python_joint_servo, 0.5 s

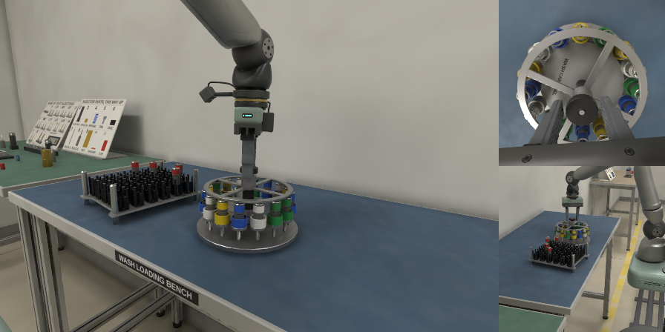R joints -19 13 -24 106 6 62 -125, 490 -18 129, 0 0 -100, 89 46 0, 45. Torso joints 436. Camera 63 -293 243, 82 53 -21, 55 -84 3
arm.servo_j([-0.329, 0.229, -0.426, 1.857, 0.108, 1.081, -2.185])
arm.gripper.move(0.045)
torso.move(0.436)

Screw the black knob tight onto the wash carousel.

arm.servo_j([-0.263, 0.224, -0.349, 1.855, 0.085, 1.081, -2.647])
